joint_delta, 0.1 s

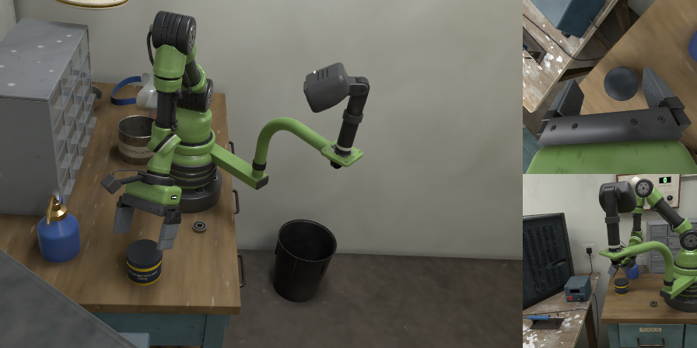R joints -31 36 140 12 -32 -153, 260 150 119, 46 24 -85, 18 -97 -17, 94. Camera 705 682 779, -68 -45 -58, -63 76 15

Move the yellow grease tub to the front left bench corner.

R487541514556429507500
